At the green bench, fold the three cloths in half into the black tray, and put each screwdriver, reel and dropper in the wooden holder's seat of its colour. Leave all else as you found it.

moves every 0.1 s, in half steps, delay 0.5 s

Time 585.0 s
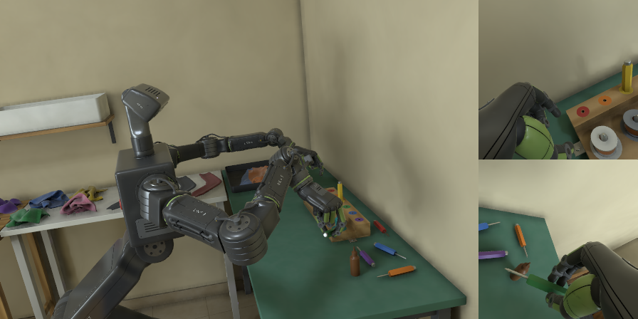C516 R545625494502600494583495445013t515532624i524559626m507560625r490542556l478541551e490598445 L558636634518592466402517495025t515481624i515425625m506457574r490460566l479461560e453605671

R496480546486468504500
R496484546486470504500
R500488544484470500500
R502490542484470494500
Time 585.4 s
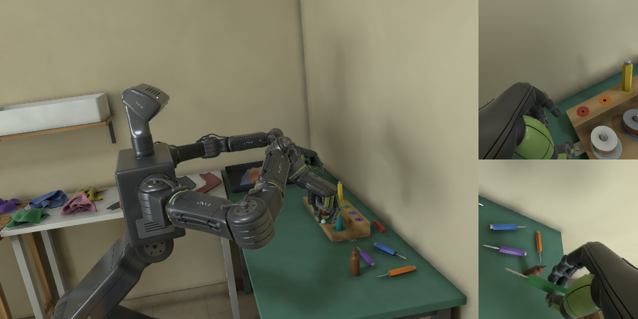C516 R544621505499599485595496468013t515532624i524559626m507560625r490542556l478541551e495591451 L558636634518592466402517495025t515481624i515425625m506457574r490460566l479461560e453605671

R504492542484470492500
R504494540482470490500
R506496540482470488500
R506496540482470488500
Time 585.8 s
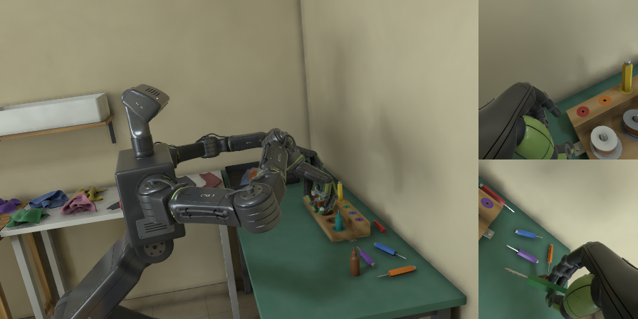C516 R543618515500597474600498493013t515532624i524559626m507560625r490542556l478541551e500586457 L558636634518592466402517495025t515481624i515425625m506457574r490460566l479461560e453604671

R506494538482472490500
R506494538482472490500e508484524
R506496538482470488500e506484522
R506496538482470488500e508494522
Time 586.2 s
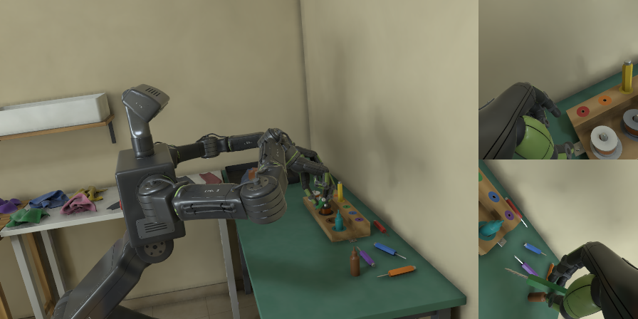C516 R545616524513592463598493517013t515532624i524559626m507560625r490542556l478541551e503585463 L558636634518592466402517495025t515481624i515425625m506457574r490460566l479461560e453604671

R506496538482470490500
R506498536482472490500
R506498536482472488500
R506496538482470488500
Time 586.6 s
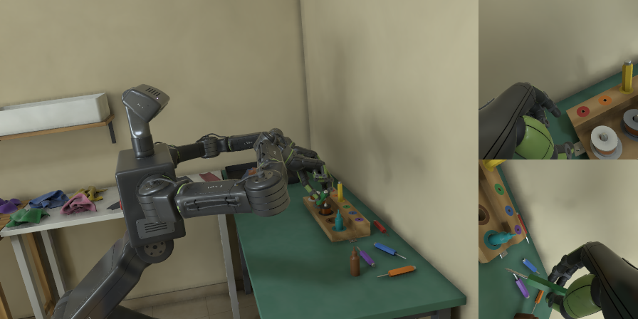C516 R548615532529584455591490540013t515532624i524559626m507560625r490542556l478541551e506583469 L558636634518592466402517495025t515481624i515425625m506457574r490460566l479461560e453604671

R504496536482470490500e506508518
R506496534482470490500
R508498536482470488500
R510498536484470488500
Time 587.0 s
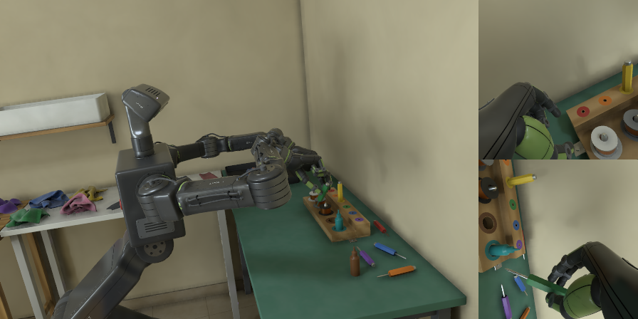C516 R550615541546575452579490561013t515532624i524559626m507560625r490542556l478541551e507581473 L558636635518592466402517495025t515481624i515425625m506457574r490460566l479461560e453604671

R512500536486470488500
R516504536490470486500
R522510538494470484500
R526514538496468484500
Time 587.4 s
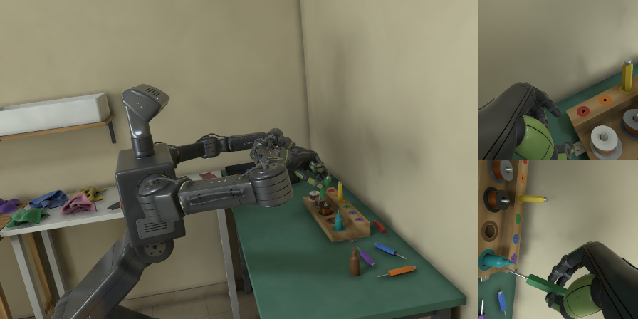C516 R552614549563563455562494578013t515532624i524559626m507560625r490542556l478541551e509582477 L558636635518592466402517495025t515481624i515425625m506457574r490460566l479461560e453604671

R528516538496466484500
R530516538498468482500
R532514540500468482500e502520500
R530516540500466484500 Le502504498
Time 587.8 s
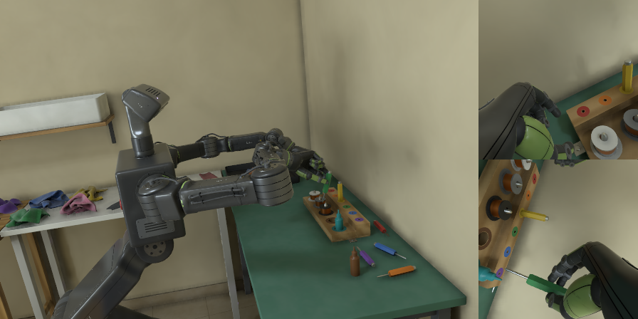C516 R557614560580550467540498592013t515532624i524559626m507560625r490542556l478541551e509584478 L558636635518592466402517495025t515481624i515425625m506457574r490460566l479461560e453604671

R530518536500466486500
R530526532500466486500
R528524526502470490500
R522528518500474494500
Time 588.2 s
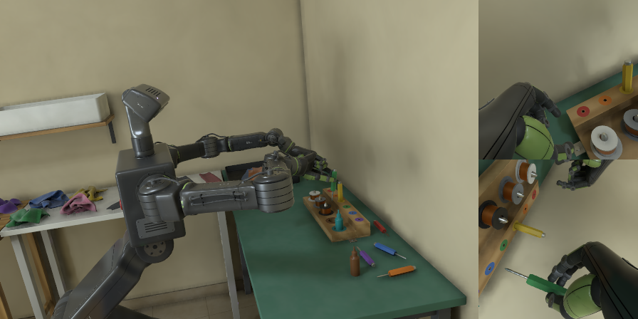C516 R564617569591538486516496599013t515532624i524559626m507560625r490542556l478541551e510589478 L558636634518592466402517495025t515481624i515425625m506457574r490460566l479461560e453604671

R512520510500480496500
R506514504500488498500
R502504500500494500500
hold
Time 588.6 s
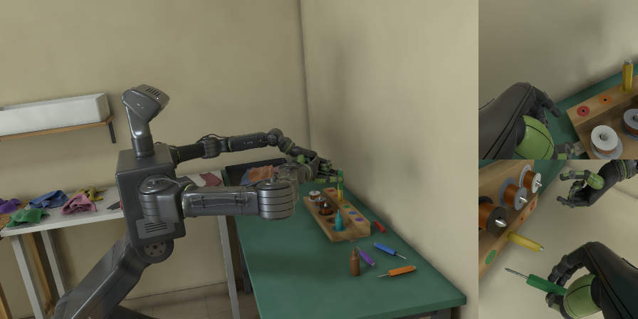C516 R571621578596529507494496600013t515532624i524559626m507560625r490542556l478541551e510593478 L558636635518592466402517495025t515481624i515425625m506457574r490460566l479461560e453605671

hold
hold
hold
hold
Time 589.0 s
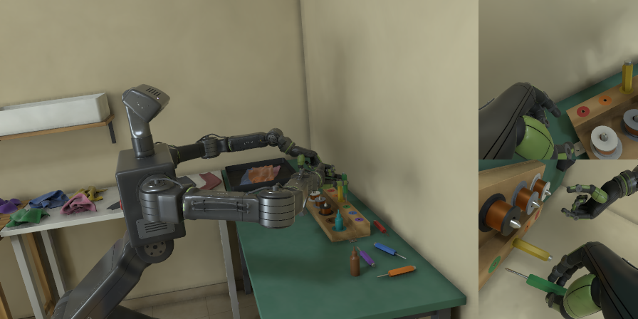C516 R575626581594525521479496598013t515532624i524559626m507560625r490542556l478541551e510598478 L558636634518592466402517495025t515481624i515425625m506457574r490460566l479461560e453605671

R500498496
hold
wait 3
R496504498
R494508498
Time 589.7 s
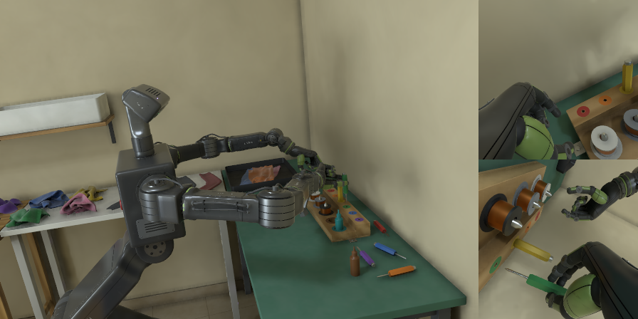C516 R575626581594526522478496597013t515532624i524559626m507560625r490542556l478541551e510598478 L558636635518592466402517495025t515481624i515425625m506457574r490460566l479461560e453605671

R496508498
R498506498
R498508500
R498510500
R498510498
R498508498
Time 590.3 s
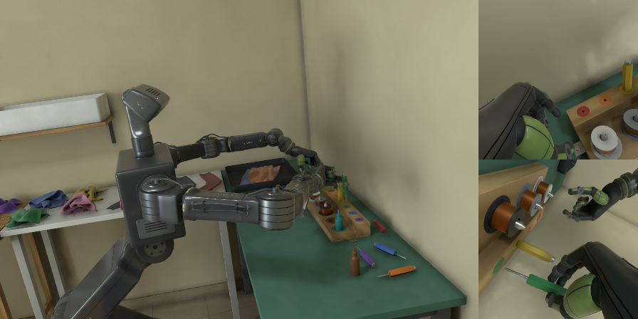C516 R574628581594526522478496597013t515532624i524559626m507560625r490542556l478541551e510599477 L558636635518592466402517495025t515481624i515425625m506457574r490460566l479461560e453605671

R498508498
R498508500
R498508500
R498508500
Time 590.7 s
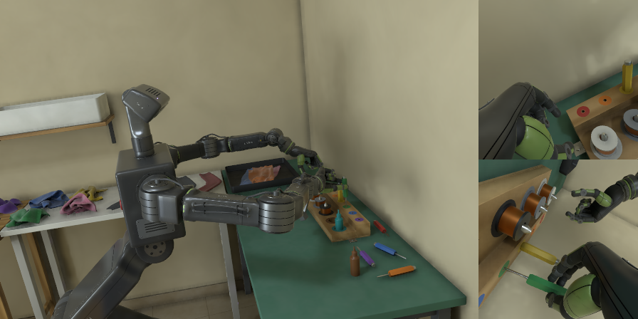C516 R574630581594526522478496597013t515532624i524559626m507560625r490542556l478541551e509601478 L558636635518592466402517495025t515481624i515425625m506457574r490460566l479461560e453605671

R498510500
R498510498
R498508498
R498508498
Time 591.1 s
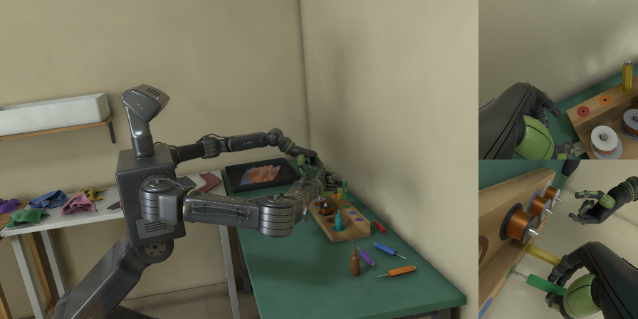C516 R574632581594526522478496597013t515532624i524559626m507560625r490542556l478541551e509604478 L558636634518592466402517495025t515481624i515425625m506457574r490460566l479461560e453605671

R498510500
R498508500
R498508498t502516495i499492497m499493497r500501499
R498508498
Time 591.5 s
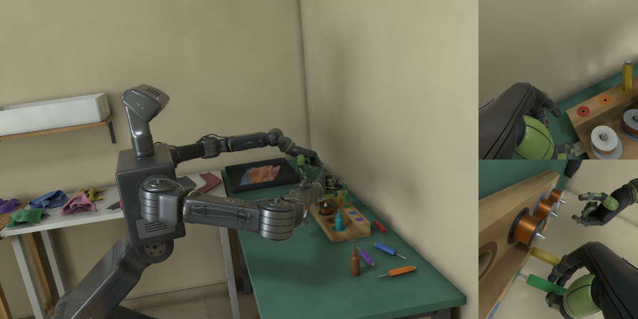C516 R574635581594526522478496597013t515532624i524559626m507560625r490542556l478541551e509606478 L558636635518592466402517495025t515481624i515425625m506457574r490460566l479461560e453605671

R498508498
hold
R498500500
hold
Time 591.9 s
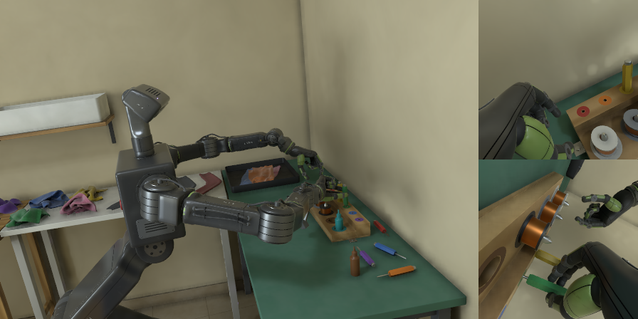C516 R574637581594526522478496597013t515532624i524559626m507560625r490542556l478541551e509608478 L558636635518592466402517495025t515481624i515425625m506457574r490460566l479461560e453605671

hold
Rt502511497i499494498m500495498
Rt501503499i500498499m500499499
Rt500499500i500501500m500501500
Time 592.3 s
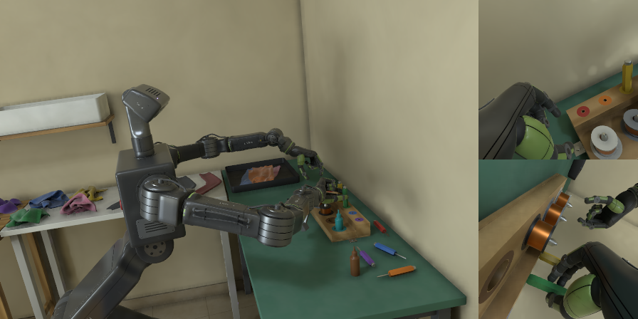C516 R574639581594525522478496598013t515532624i524559626m506560625r490543556l478541551e508610478 L558636635518592466402517495025t515481624i515425625m506457574r490460566l479461560e453605671

Rt500497500i500504500m500503500
Rt500495500i500507500m500505500r500500501
Rt501492500i499510500m500508500r500497503l501498503
Rt501495500i499507500m500506500r500498506l501498505
Rt500498500i499503500m500503500r500499504l500499504
Rr500501505l500500502
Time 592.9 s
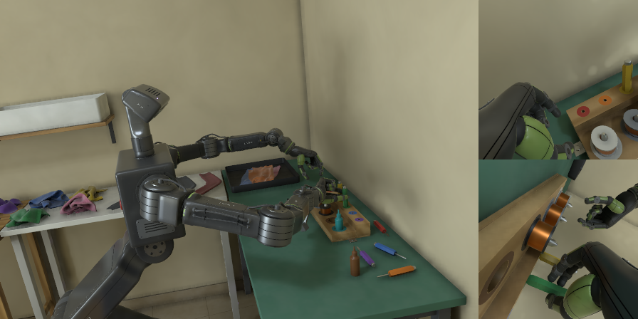C516 R574639581594526522478496598016t514530625i525560626m506562625r490543556l478541551e508610478 L558636635518592466402517495025t515481624i515425625m506457574r490460566l479461560e453605671

Rt500501500l500500502
Rr500501503
Rr500500502l501500502
hold
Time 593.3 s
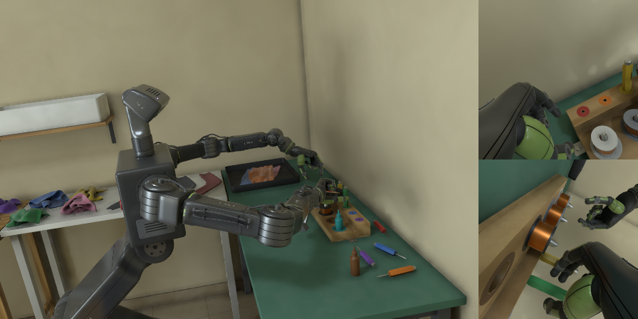C516 R574639581594526522478496597031t515524625i524570626m506569625r490540560l479539555e508610478 L558636634518592466402517495025t515481624i515425625m506457574r490460566l479461560e453605671

Rl500500502
Rr500499501
R496496498l500500501
R490492496
R480484492
R466472488500502502500
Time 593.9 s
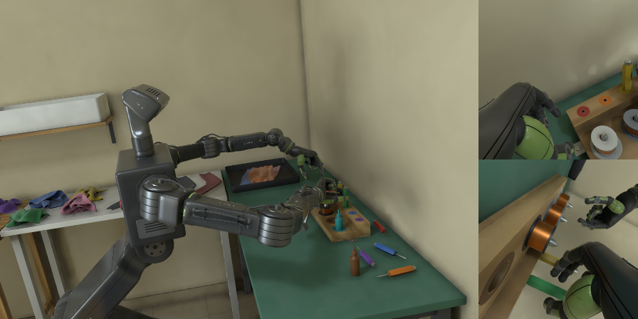C516 R574639581594526522478496597030t515524625i523570626m506570625r490541565l479539558e508610478 L558636635518592466402517495025t515481624i515425625m506457574r490460566l479461560e453605671

R458462484500504502500e500462480
R456454478500508504500
R460452472500514510500
R468454468500520514500
R476462464500524518500
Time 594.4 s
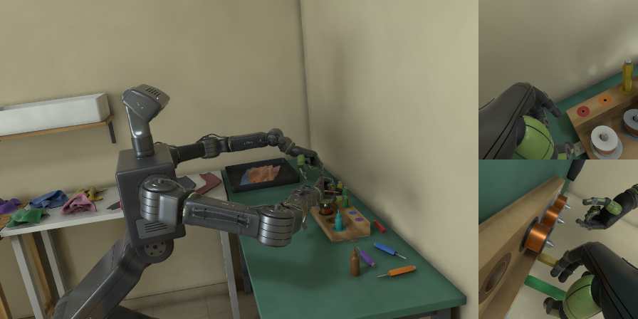C516 R572638580594526522478496597030t515524625i523570626m506570625r490540566l478539559e508609477 L558636635518592466402517495025t515481624i515425625m506457574r490460566l479461560e453605671

R482468460500528520500
R486470458500530520500
R486470458500532522500
R486472458500532522500
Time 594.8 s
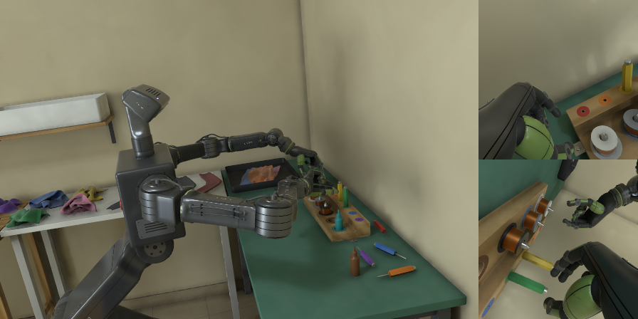C516 R563629576594530516484496599030t515524625i523570626m506570625r490540566l478539559e507600472 L558636634518592466402517495025t515481624i515425625m506457574r490460566l479461560e453605671

R488472460500532520500
R490474460502532520500e498468502
R492478462506530520500e496470498
R496484462508530518500
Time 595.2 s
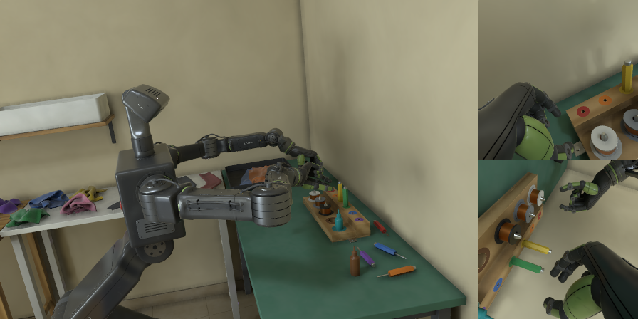C516 R559622567590543498505495600030t515524625i523570626m506570625r490540566l478539559e507591469 L558636635518592466402517495025t515481624i515425625m506457574r490460566l479461560e453605671

R500488462512532516500
R504492464514532514500
R506496464516530514500
R506496464516530512500
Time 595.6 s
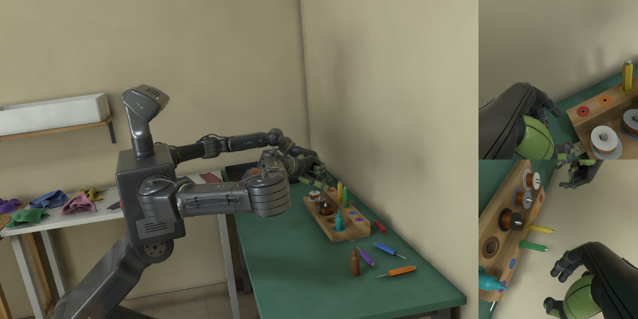C516 R556618557579557478529497596030t515524625i523570626m506570625r490540566l478539559e506584469 L558636634518592466402517495025t515481624i515425625m506457574r490460566l479461560e453605671

R506496462516532512500
R506498462516532512500
R506498464516530512500
R506496464516530512500
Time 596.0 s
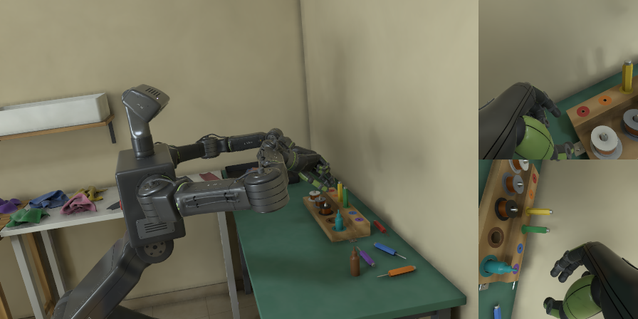C516 R555616548564569466551495586030t515524625i523570626m506570625r490540566l478539559e505582468 L558636634518592466402517495025t515481624i515425625m506457574r490460566l479461560e453605671

R508496462516532514500
R506498462516532514500e494496488
R506498462516530512500
R506496462516530512500
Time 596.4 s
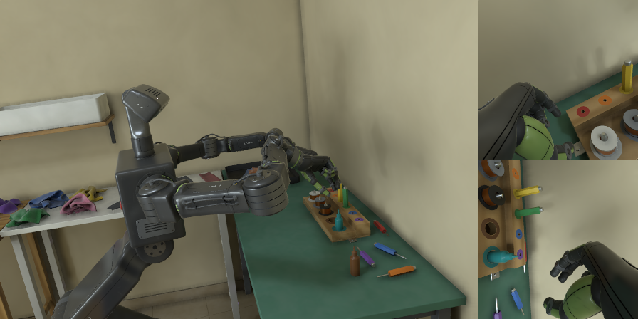C516 R556616540548579462571491570030t515524625i523570626m506570625r490540566l478539559e504583466 L558636634518592466402517495025t515481624i515425625m506457574r490460566l479461560e453605671

R508498460518532512500
R508498462516532512500
R508498464516530510500
R510502464516530508500
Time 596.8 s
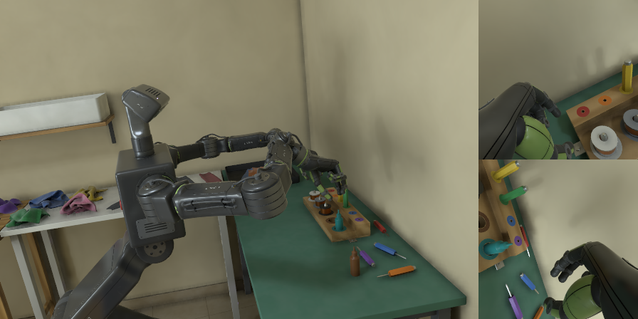C516 R557616532529588464586492550030t515524625i523570626m506570625r490540566l478539559e503583464 L558636634518592466402517495025t515481624i515425625m506457574r490460566l479461560e453605671

R512504464514532504500
R516506468512534500500
R520508470512534496500
R522510470512534496500e498504496
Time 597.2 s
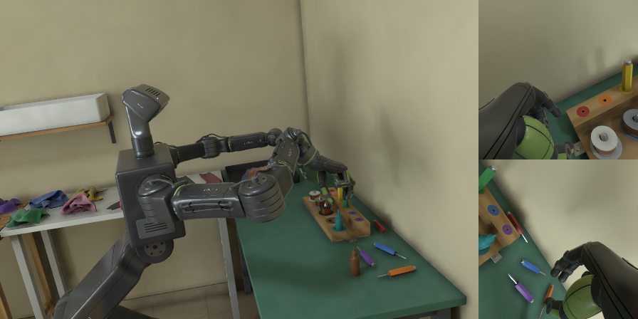C516 R558617524513595470596496528030t515524625i523570626m506570625r490540566l478539559e502583461 L558636634518592466402517495025t515481624i515425625m506457574r490460566l479461560e453605671

R522510470512536494500e500500500
R522508472512536494500
R522510472512534494500
R522510472512534494500
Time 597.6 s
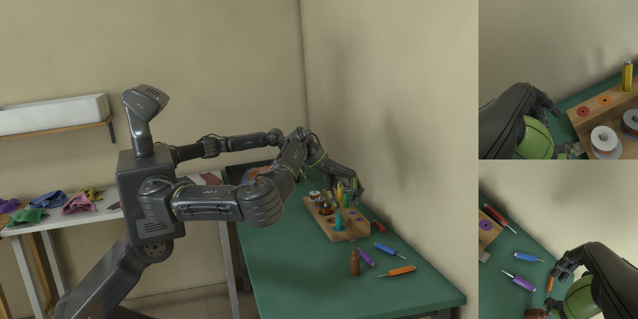C516 R562618516502598480600497499030t515524625i523570626m506570625r490540566l478539559e501586459 L558636634518592466402517495025t515481624i515425625m506457574r490460566l479461560e453605671

R520510470512534494500
R520510472512534494500
R520510472510534494500
R522508472510536494500
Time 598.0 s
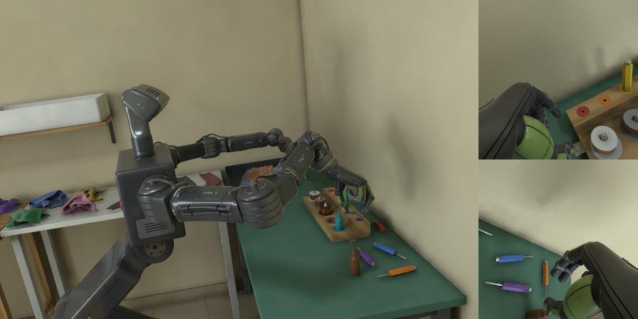C516 R567621510502599489596496472030t515524625i523570626m506570625r490540566l478539559e501587459 L558636634518592466402517495025t515481624i515425625m506457574r490460566l479461560e453605671

R522510472512536494500
R520512474512534492500
R520514474510534492500
R522520476508534494500
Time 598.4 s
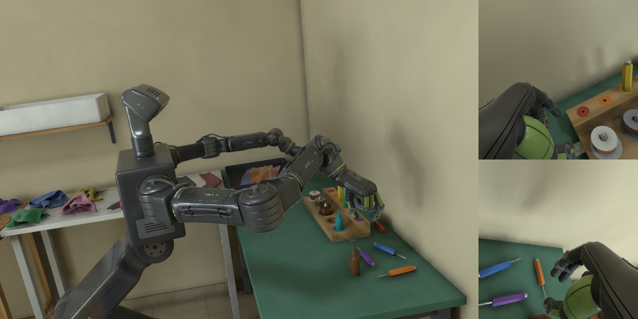C516 R572624504503600497587496450030t515524625i523570626m506570625r490540566l478539559e501588459 L558636634518592466402517495025t515481624i515425625m506457574r490460566l479461560e453605671

R522532478506534494500e512508522
R522542480504536492500
R524550484502536490500
R524556486500536492500
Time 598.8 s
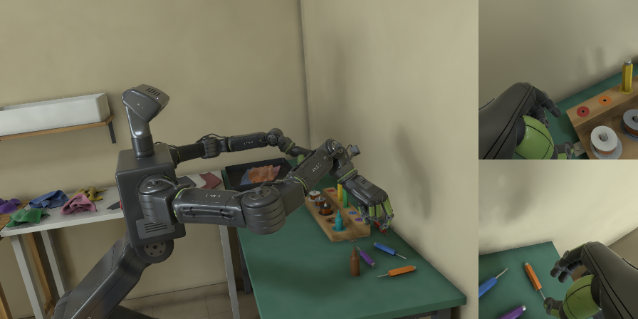C516 R577627498508600504570497428030t515524625i523570626m506570625r490540566l478539559e502591461 L558636634518592466402517495025t515481624i515425625m506457574r490460566l479461560e453605671

R522554488498532492500
R518544490498526494500
R512530492500518496500
R506514496500510496500
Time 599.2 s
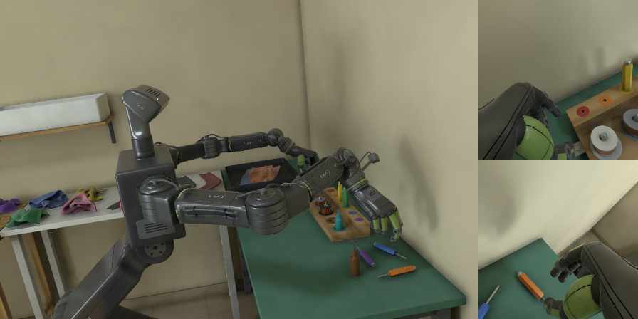C516 R583634493514599506548499412030t515524625i523570626m506570625r490540566l478539559e505593465 L558636634518592466402517495025t515481624i515425625m506457574r490460566l479461560e453605671

R500504498
R498500498500502500500
hold
hold
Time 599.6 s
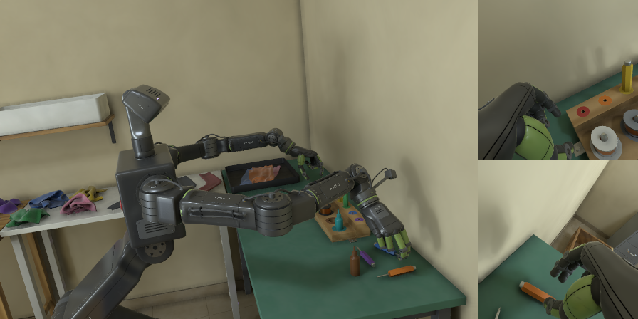C516 R588646490519598502525497403030t515524625i523570626m506570625r490540566l478539559e508599473 L558636634518592466402517495025t515481624i515425625m506457574r490460566l479461560e453605671

hold
hold
hold
R498498500
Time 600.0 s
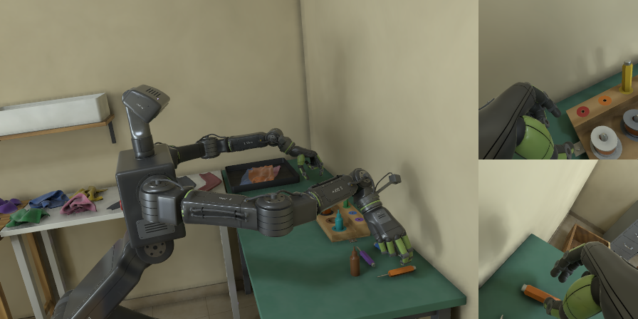C516 R589649490521598501520497402030t515524625i523570626m506570625r490540566l478539559e509600475 L558636634518592466402517495025t515481624i515425625m506457574r490460566l479461560e453605671

R500502502
R500506502500498500500
R500508502
R498508502
R498508504500498498500
R498510504
R498510502
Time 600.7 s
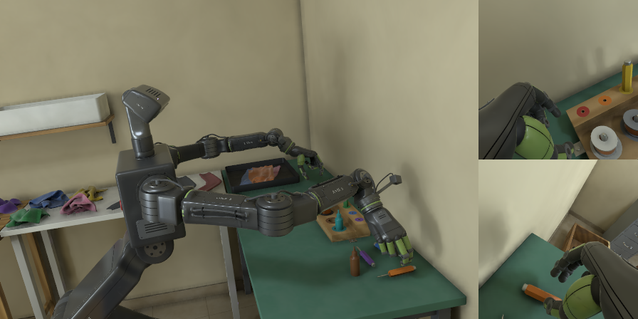C516 R589650490521598501520497402030t515524625i523570626m506570625r490540566l478539559e509601475 L558636634518592466402517495025t515481624i515425625m506457574r490460566l479461560e453605671

R500508500
R500508500
R498508502
R498508500
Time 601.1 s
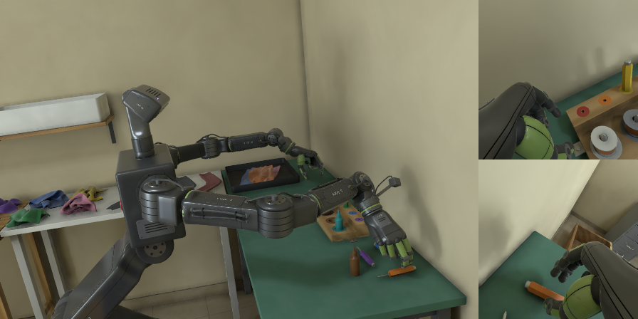C516 R590652491521598501521496402030t515524625i523570626m506570625r490540566l478539559e509602475 L558636634518592466402517495025t515481624i515425625m506457574r490460566l479461560e453605671

R498508500
R498508500
R498508500
R498510500
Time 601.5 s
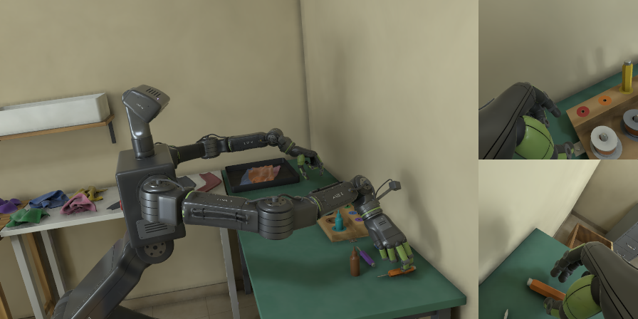C516 R590654491521598501521497402030t515524625i523570626m506570625r490540566l478539559e509603476 L558636634518592466402517495025t515481624i515425625m506457574r490460566l479461560e453605671

R498508500500498500500
R498506500
R498504498500500500500
R498502500
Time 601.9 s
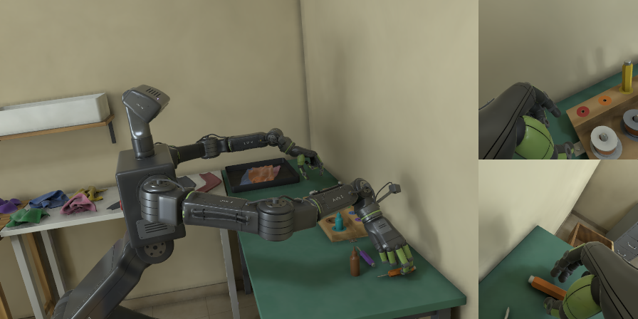C516 R590657491521598501521497402030t515524625i523570626m506570625r490540566l478539559e509604476 L558636634518592466402517495025t515481624i515425625m506457574r490460566l479461560e453605671

R498500500
hold
hold
hold
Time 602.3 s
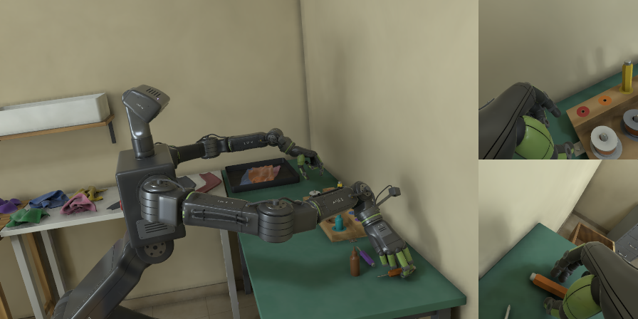C516 R590659491521598501522497402030t515524625i523570626m506570625r490540566l478539559e509605476 L558636634518592466402517495025t515481624i515425625m506457574r490460566l479461560e453605671

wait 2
R496498502
hold
R498498500
hold
Rt500502500i500498500m500499500
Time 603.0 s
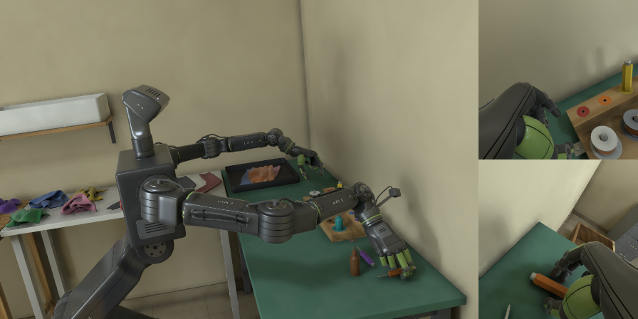C516 R590660491521598501522497402030t515524625i523570626m506570625r490540566l478539559e509606476 L558636634518592466402517495025t515481624i515425625m506457574r490460566l479461560e453605671

Rt500505500i500494500m500495500
Rt500505500i500494500m500495500
Rt500505500i500494500m500495500
Rt500505500i500494500m500495500
Rt500504500i500494500m500495500
Rt500500499i500498500m500494500
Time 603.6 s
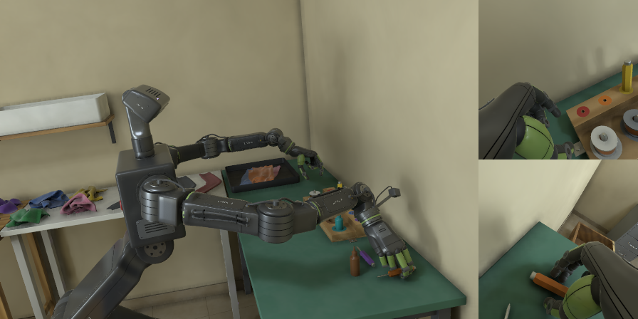C516 R590660491521598501522497402030t515525625i523569626m506569625r490540566l478539559e509606476 L558636634518592466402517495025t515481624i515425625m506457574r490460566l479461560e453605671

Rt500502499i500497499m500499499
Rt501509498i499495498m500497498r500500499
Rt501515497i499493498m500496498r500500497l501500497
Rt502517495i499492497m500494497
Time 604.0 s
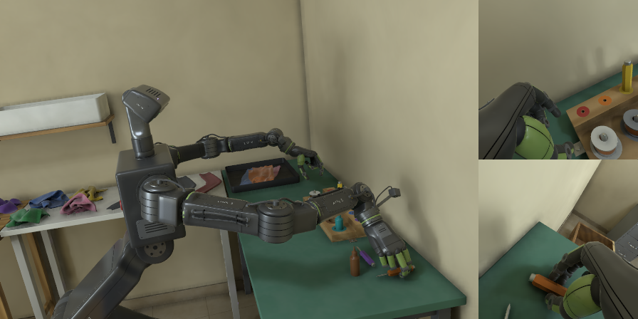C516 R590660491521598501522497402017t515531625i524562626m506563626r490540566l478539559e509606476 L558636634518592466402517495025t515481624i515425625m506457574r490460566l479461560e453605671

Rr500500497
Rm499493497r500500497l501501498
Rr500500497l501501498
Rr500500497l500500498
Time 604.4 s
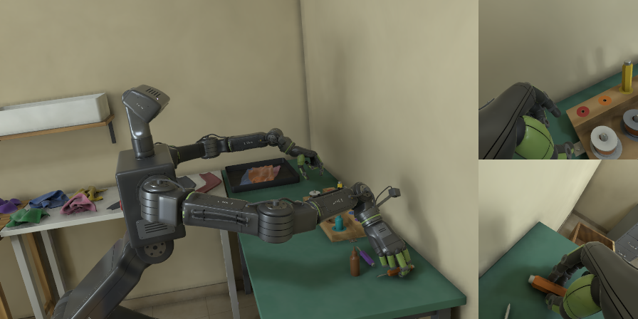C516 R590660491521598501522497402015t515531624i524559626m506561625r490540566l478539559e509606476 L558636634518592466402517495025t515481624i515425625m506457574r490460566l479461560e453605671

Rr500500497l500500498
R496492500e502490502
R494482502r500501498l500501498
R490464506500498500500
